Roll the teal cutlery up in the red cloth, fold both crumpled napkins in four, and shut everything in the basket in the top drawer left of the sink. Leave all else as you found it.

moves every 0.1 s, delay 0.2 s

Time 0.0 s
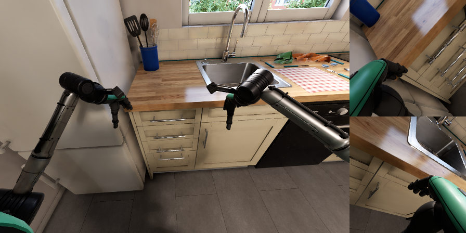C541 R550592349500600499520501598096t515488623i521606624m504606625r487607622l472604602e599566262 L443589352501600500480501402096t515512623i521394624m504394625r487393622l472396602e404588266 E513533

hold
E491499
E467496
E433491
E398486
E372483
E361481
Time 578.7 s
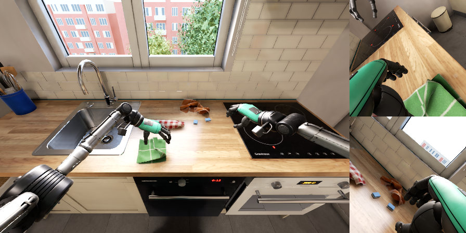C540 R567602363479588543462452579042t515518624i521576625m504575626r487576621l472577609e623560249 L478629354514599500401514500096t515510623i521396625m504396625r487395621l472397603e421585279 E500539

L504511495501494489500
L505513495501495490500
L506513496500496493500
L506512498
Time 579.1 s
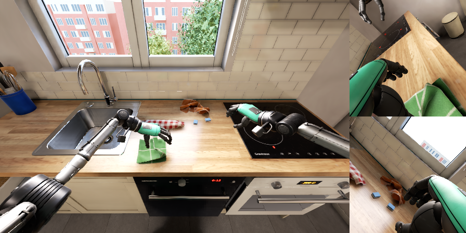C540 R567602363479588543462452579042t515518624i521576625m504575626r487576621l472577609e623560249 L480632353527596502404527493096t515510623i521396625m504396625r487395621l472397603e421589275 E500539

L506511499
L507508501
L507505503
L508501504
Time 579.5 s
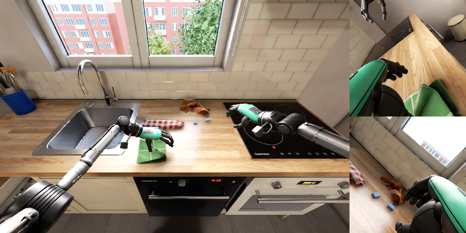C540 R567602363479588543462452579042t515518624i521576625m504575626r487576621l472577609e623560249 L483637352531595503405531491096t515510623i521396625m504396625r487395621l472397603e422592272 E500539

L508500504
L508500504
L508500504
L508500505500500499500
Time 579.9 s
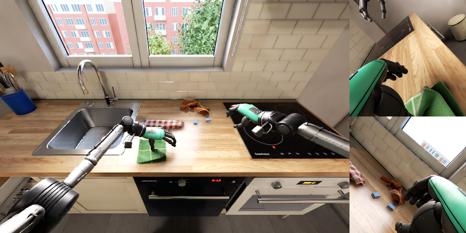C540 R567602363479588543462452579042t515518624i521576625m504575626r487576621l472577609e623560249 L486638354531595503405531491096t515510623i521396625m504396625r487395621l472397603e425591274 E500539

L507499506
L505499507
L505499507
L505500507
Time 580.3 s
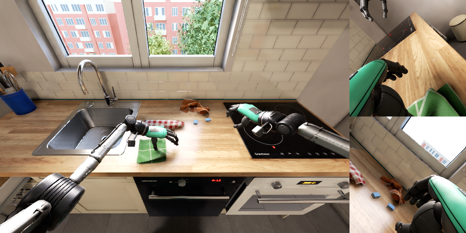C540 R567602363479588543462452579042t515518624i521576625m504575626r487576621l472577609e623560249 L489638356531595502406532491096t515510623i521396625m504396625r487395621l472397603e428590276 E500539

L505500508
L506500508
L505499508
L505500507
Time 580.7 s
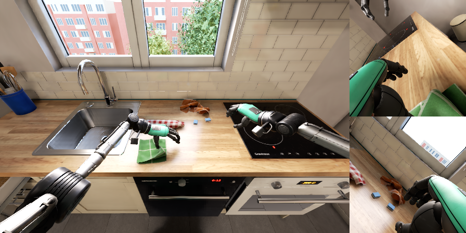C540 R567602363479588543462452579042t515518624i521576625m504575626r487576621l472577609e623560249 L491638359531595502406532491096t515511623i521396625m504396625r487395621l472397603e431588279 E500539

L505499508
L504500508
L504499509
L504500509
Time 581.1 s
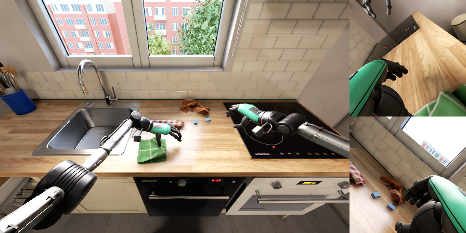C540 R567602363479588543462452579042t515518624i521576625m504575626r487576621l472577609e623560249 L493638362531595502406531491096t515511623i521396625m504396625r487395621l472397603e435586283 E500539

L505499508
L505500507
L505499507
L506499506
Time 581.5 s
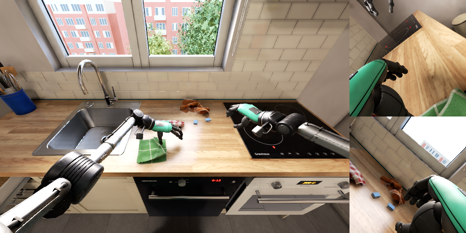C540 R567602363479588543462452579042t515518624i521576625m504575626r487576621l472577609e623560249 L495638366531595502406532491096t515511623i521396625m504396625r487395621l472397603e439582286 E500539

L508498505
L508498504
L508497504
L509493504
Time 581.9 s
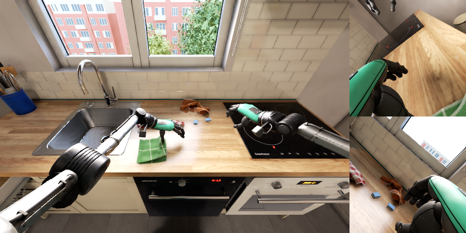C540 R567602363479588543462452579042t515518624i521576625m504575626r487576621l472577609e623560249 L497637368532595502406532491096t515511623i521396625m504396625r487395621l472397603e444577290 E500539

L511488503
L512484502
L511482502
L509484502
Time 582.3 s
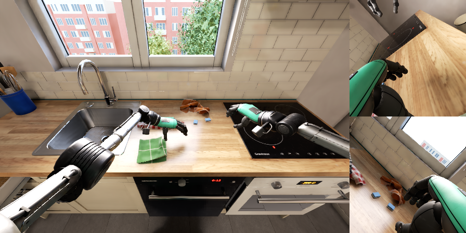C540 R567602363479588543462452579042t515518624i521576625m504575626r487576621l472577609e623560249 L501634369531595502406532491096t515511623i521396625m504396625r487395621l472397603e447575291 E500539

L507488501
L504494500
hold
hold
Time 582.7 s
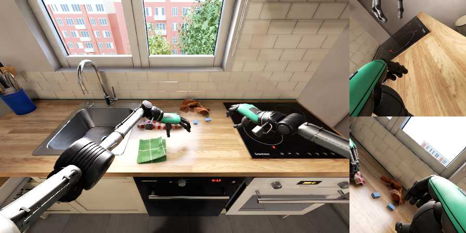C540 R567602363479588543462452579042t515518624i521576625m504575626r487576621l472577609e623560249 L505628370531595503405531491096t515511623i521396625m504396625r487395621l472397603e447575291 E500539

B501497500
L500499500 B507488500
B515475500
L504501502500500501500 B523463500
B528453500
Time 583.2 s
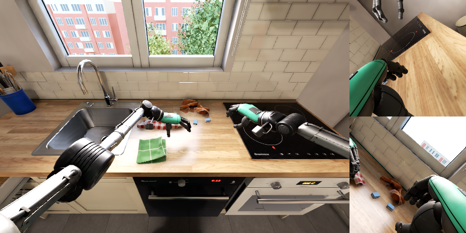C540 R567602364480588543462452579042t515518624i521576625m504575626r487576621l472577609e624560250 L506628370532595503406532491096t515511623i521396625m504396625r487395621l472397603e448575292 E500539

B531448500
B532447501
B530450501
R496497498500500499500 B526457500
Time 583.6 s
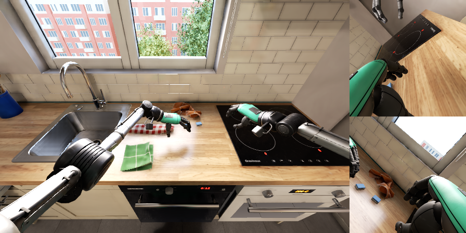C540 R567603363479588543462453579042t515518624i521576625m504575626r487576621l472577609e622560248 L505629370531595503405531491096t515511623i521396625m504396625r487395621l472397603e446575291 E500539

B519468500
B512481500
L496498498
hold
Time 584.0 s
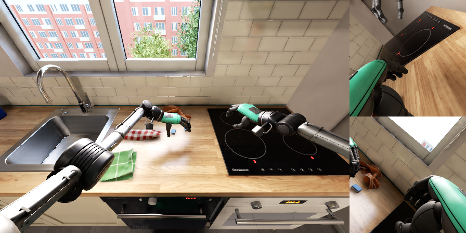C540 R566603363479588542462453580042t515518624i521576625m504575626r487576621l472577609e621560248 L504629370530595502405531491096t515511623i521396625m504396625r487395621l472397603e445575290 E500539

hold
hold
hold
hold
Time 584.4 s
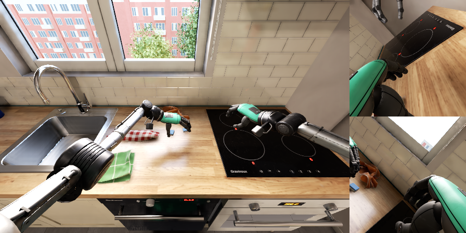C540 R567602363480588543462453579042t515518624i521576625m504575626r487576621l472577609e623560249 L505628370531595503405531491096t515511623i521396625m504396625r487395621l472397603e447575292 E500539

hold
R499499499
hold
hold
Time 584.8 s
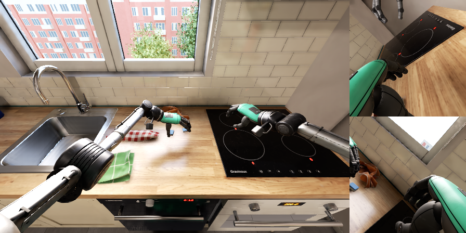C540 R567603363480588542462453580042t515518624i521576625m504575626r487576621l472577609e622560248 L505628370531595503405531491096t515511623i521396625m504396625r487395621l472397603e446575291 E500539

R497501501500501500500t500502500i500498500m500497500r500498500l500498500 L497498501500498500500t500494501i500504501m500504501r500502500
R494503504500503501500t500503500i500499500m500498500r500496500l500496500 L494497503500496501500t500489501i500510501m500509501r500508500l500504502
R487505507500507502500t501510498i500495499m500497499 L488494504500493501500t500486500i500514500m500513500r500512500l500507504
R482505509500509502500t500501500i500499500 L482491505499490502500t500488500i500511500m500511500r500512500
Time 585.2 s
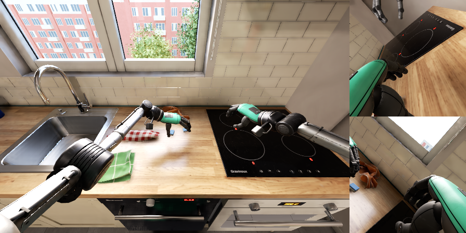C540 R567602364480588543462453580041t515519624i521575625m504575626r487575621l472577609e623560249 L505628370531595503405531490096t515509624i521397625m504396625r487395622l472397603e446575291 E500539

R478506511500511502500t500507498i500496499m500496499 L477488506499488502500t499489500i500510500m500512500r500512500l500505502
R476506512500513503500t499498501i500500501m500499501 L476487506499487502500t499487500i500512500m500512500r500512500l501508503
R476507512500514503500t500504500i500498500m500499500 L476487507500486502500t500488500i500511500m500512500r500512500l500508503
R476507513500513503500t501510498i500495499m500498499 L476487507500486502500t500496500i500504500m500505500r500506500l500511502
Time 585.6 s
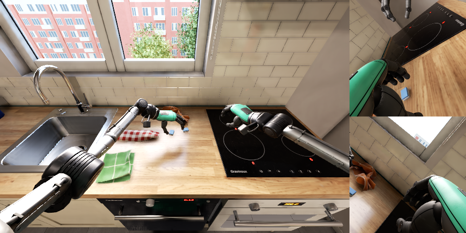C540 R561604366482588544471452583033t515524624i521572625m504572625r487572621l472574609e617571252 L499625372528596505406529480069t515495624i521411625m504410625r487408621l472403606e438580288 E500539

R477507513501513503500t500498500i500499500m501500500 L476488508499486502500t500498500i500504500m500505500r500505500l500513501
R477508512501513503500m500501501 L476488508499486502500t500501500i500502500m500501500r500504500
R478508511501513502500i500503501 L476490509499486502500t501493499i500505499m500503499
R479507512500512502500 L475492510499486502500t500498500i500501500m500502500l500500499
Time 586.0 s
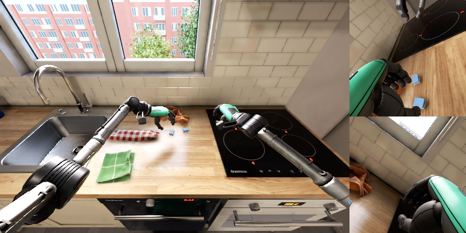C540 R551608372487587547491452587023t516531623i521568625m504570625r487572621l472574609e604586256 L488619375524597510412526460047t515484624i521422626m504422625r487421622l472418610e429583284 E500539

R481506511501512502500 L474494511499486502500t500494499i500504499m500503499l500500499
R483506511501512502500 L474496512499486502500t500502500i500499500m500501500
R483507510501512501500e469510510 L474496512499486502500
R483507510501511501500 L474496512498486501500m500499501
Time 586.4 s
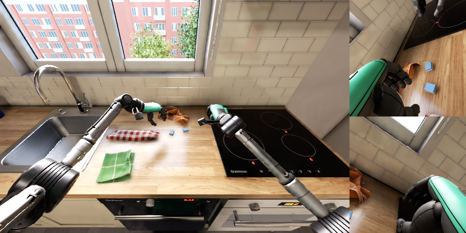C540 R543611377492587549508451587032t515523624i521571625m504571626r487572621l472573609e589595260 L478616379519597513421523442039t515480624i521426625m504425625r487424622l472422609e424583282 E500539

R483506510501511502500 L474496512498486501500
R483507510500511502500 L474496513499486502500l500500501
R483506511501512501500 L475496513499485502500
R484506511501512501500e474497515 L474496512499485502500
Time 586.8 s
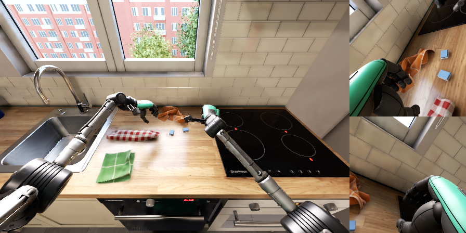C540 R536614381498586551523451584033t515523624i521571625m504571626r487572621l472573609e576599264 L467615384515598514434520427042t515482624i521425625m504425625r487424622l472422609e421582281 E500539

R484507510501511502500e480492518 L474496512498486502500
R484506510501511502500e482489520 L475496512498486502500
R484506510500510502500e481488519 L477496512499487502500
R486505509500509501500e480490516 L479497510499488501500
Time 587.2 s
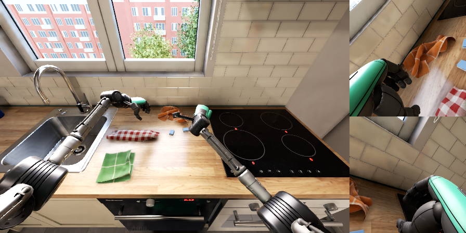C540 R530617385504586551537451579033t515523624i521571625m504571626r487572621l472573609e566598270 L456613390509599514450517415042t515482624i521425625m504425626r487424622l472422610e419580282 E500539

R490503506500507501500e483493511 L484497507499491501500
R493502504501505501500 L489498505499494501500
L495499502
R499500500
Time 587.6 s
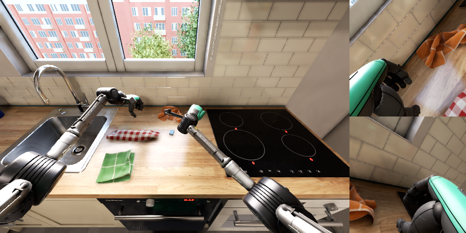C540 R524619389509586551548451573033t515523624i521571625m504571626r487572621l472573609e558594276 L447612393506599513465514408042t515482624i521425625m504425626r487424622l472422610e418577283 E500539

hold
hold
hold
hold
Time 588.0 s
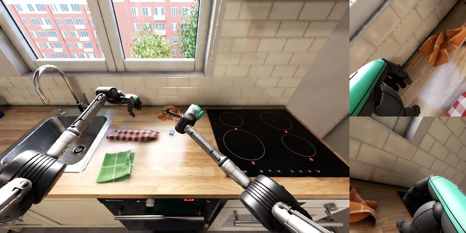C540 R523619389510585551550451572033t515523624i521571625m504571626r487572621l472573609e556593277 L446612394505599513467514407042t515482624i521425625m504425626r487424622l472422610e418577284 E500539

L500499501
R501499501
hold
hold
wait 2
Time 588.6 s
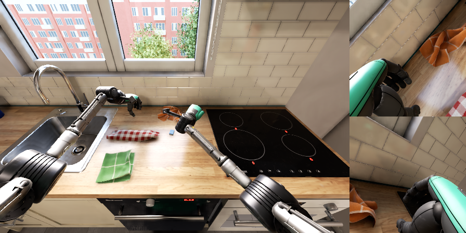C540 R523619390510585551550451572033t515523624i521571625m504571626r487572621l472573609e556593277 L446612394505599513466514407042t515482624i521425625m504425626r487424622l472422610e418577284 E500539

hold
Re500504501 Le497502500
Re500507501 L500499500e496505501
Re501510502 Le496508501
R500498500e501511503 Le497509502
Re501513503 L500498500e497511502
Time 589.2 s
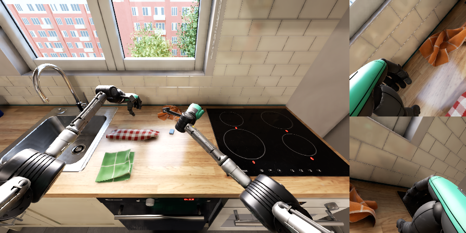C540 R523618389510585551550451572033t515523624i521571625m504571626r487572621l472573609e556592277 L446610394505599513466514407042t515482624i521425625m504425626r487424622l472422610e418576284 E500539

R500498499e501515503 Le497513503
Re501516504 Le497514503
Re501518505 L500498500e496515504
Re501519506 Le496516505
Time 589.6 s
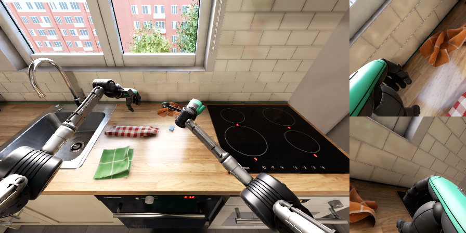C540 R523611388510585551550451572033t515523624i521571625m504571626r487572621l472573609e557592277 L446604393505599513466514407042t515482624i521425625m504425626r487424622l472422610e417574284 E500539

Re501520507 Le496517505
Re500520507 Le496517506
Re500520507 Le497516506
Re500519508 Le497516506
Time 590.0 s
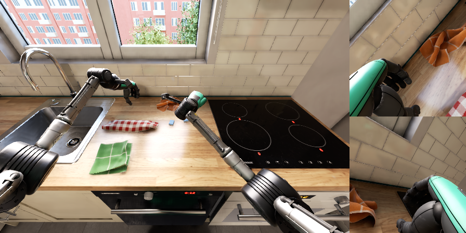C541 R523602387510585551550451572033t515523624i521571625m504571626r487572621l472573609e558590277 L446594392505599513466514407042t515482624i521425625m504425626r487424622l472422610e415571284 E500539

Re499519508 L501498500e497516507
Re499520508 Le497516507
R500499499e499519509 Le498516507
Re499518509 Le498516507
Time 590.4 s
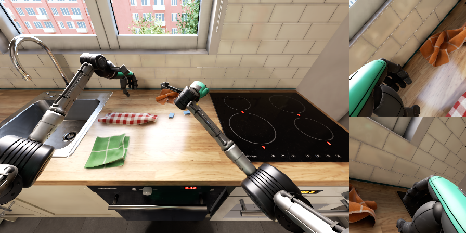C543 R523592384510585551550451572033t515523624i521571625m504571626r487572621l472573609e558588278 L446584389505599513466514407042t515482624i521425625m504425626r487424622l472422610e414568284 E500539

Re498518510 Le498515508
Re498518510 L500500500e498516508
R500500500e498518511 Le498516508
R500500500e498518511 Le498516509
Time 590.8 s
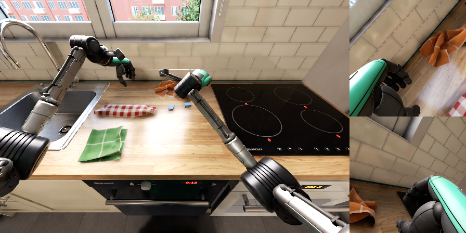C544 R523582381510585551550451572033t515523624i521571625m504571626r487572621l472573609e557586278 L446574386505599513467514407042t515482624i521425625m504425626r487424622l472422610e413564284 E500539

Re498517511 Le498514508
Re498513509 L500500500e499512507
Re498510507 Le500509506
R500500499e498508506 Le500507504
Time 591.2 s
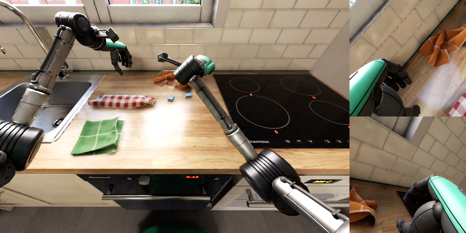C546 R523572377510585551550451572033t515523624i521571625m504571626r487572621l472573609e557584278 L446564382505599513466514407042t515482624i521425625m504425626r487424622l472422610e412560283 E500539

R500502499e499507504
Re499504503 L500501500
hold
hold
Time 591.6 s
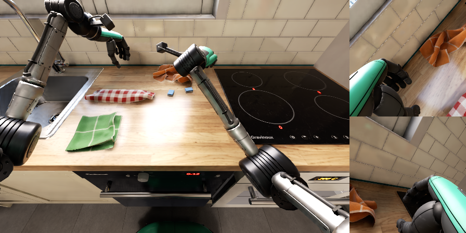C547 R523567375510585551550451572033t515523624i521571625m504571626r487572621l472573609e556583279 L446559380505599513466514407042t515482624i521425625m504425626r487424622l472422610e412559284 E500539

hold
R500501500e506497504
Re519488510
R500501500e530479514
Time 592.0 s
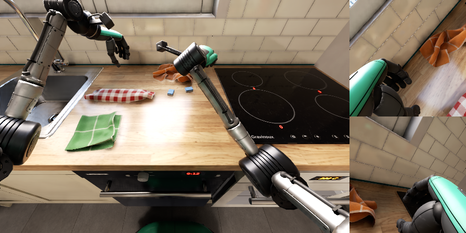C547 R523567375510585551550451572033t515523624i521571625m504571626r487572621l472573609e556583279 L446559380505599513466514407042t515482624i521425625m504425626r487424622l472422610e412559284 E500539

Re532472515
Re530470514
R501501500499500500500e527468513
Re524466512
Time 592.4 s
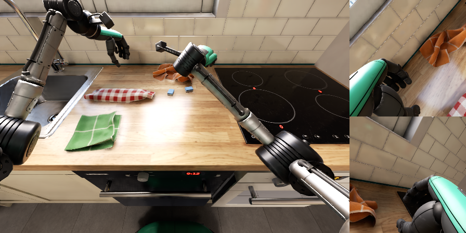C547 R523567375510585552550451571033t515523624i521571625m504571626r487572621l472573609e566575284 L446559380505599513466514407042t515482624i521425625m504425626r487424622l472422610e412559284 E500539

Re521465510
Re517468508
R501500499
hold
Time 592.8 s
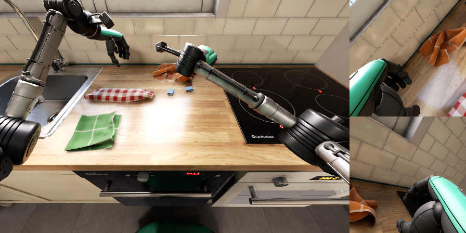C547 R523567375510585551550451572033t515523624i521571625m504571626r487572621l472573609e576562289 L446559380505599513466514407042t515482624i521425625m504425626r487424622l472422610e412559284 E500539

hold
hold
R499502502500502500500
R498506505500504500500
R496512510499508501500
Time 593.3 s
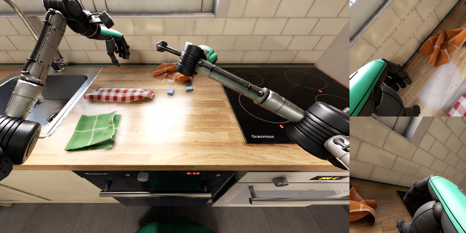C547 R523566375510585551550451572033t515523624i521571625m504571626r487572621l472573609e578557290 L446559380505599513466514407042t515482624i521425625m504425626r487424622l472422610e412559284 E500539

R495517514499511501500
R494520516499513501500
R495521516500513500500
R495520514500510500500e472498504
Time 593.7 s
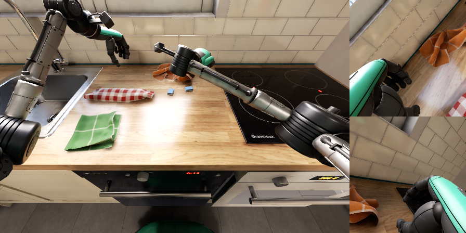C547 R522571379514586549557453567033t515523624i521571625m504571626r487572621l472573609e571558291 L446559380505599513466514407042t515482624i521425625m504425626r487424622l472422610e412559284 E500539

R496518512500507500500
R497515510
R498514508
R499510505
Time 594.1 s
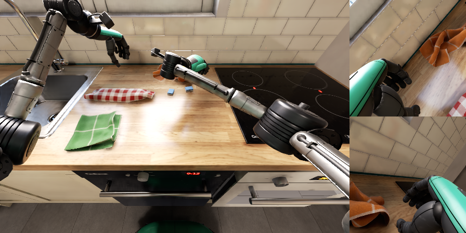C547 R521579385521586546567453558033t515523624i521571625m504571626r487572621l472573609e559558293 L446559380505599513466514407042t515482624i521425625m504425626r487424622l472422610e412559284 E500539

R499506503
R499502501
hold
R500500500
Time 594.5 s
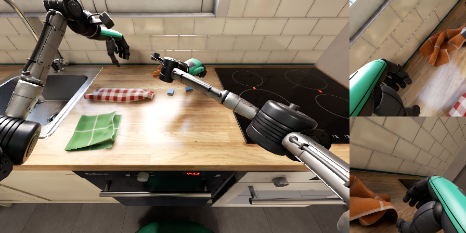C547 R520584387521587545567453558033t515523624i521571625m504571626r487572621l472573609e556559293 L446559380505599513466514407042t515482624i521425625m504425626r487424622l472422610e412559284 E500539

hold
R500500500500501500500
R500500501
R500501502
R500503504
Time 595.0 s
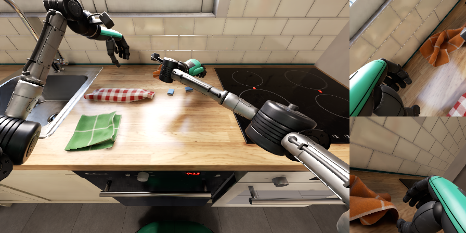C547 R520584387522587545567453557033t515523624i521571625m504571626r487572621l472573609e556559293 L446559380505599513466514407042t515482624i521425625m504425626r487424622l472422610e412559284 E500539

R500504506
R500505508
R500504510
R500503510
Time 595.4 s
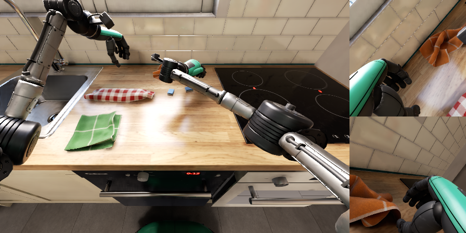C547 R520585389522587545567453557033t515523624i521571625m504571626r487572621l472573609e554558293 L446559380505599513466514407042t515482624i521425625m504425626r487424622l472422610e412559284 E500539

R500502509
R501501506
R500500504
hold
